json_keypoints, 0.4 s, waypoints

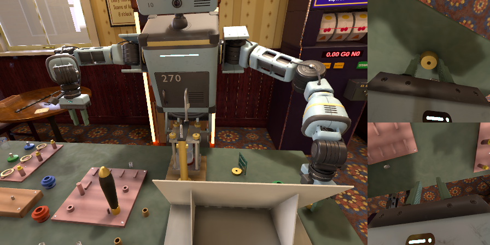R 345 -418 962, 0 0 -100, -1 -100 0, 38. L 532 480 772, 0 0 -100, 99 17 0, 44. Base. Camera 1042 137 1346, -87 -13 -47, -12 99 -5
{"right": {"points": [344.5, -418.3, 1081.8, 345.1, -389.5, 961.7, 344.7, -447.4, 961.8]}, "left": {"points": [531.8, 479.8, 892.0, 563.3, 485.2, 772.0, 500.3, 474.4, 772.0]}, "base": [0.0, 0.0, 0.000]}

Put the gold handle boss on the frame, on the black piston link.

{"right": {"points": [345.0, -417.9, 1082.1, 345.6, -389.0, 962.0, 345.2, -447.0, 962.1]}, "left": {"points": [531.8, 478.6, 897.5, 558.3, 483.2, 777.5, 505.4, 474.1, 777.5]}}
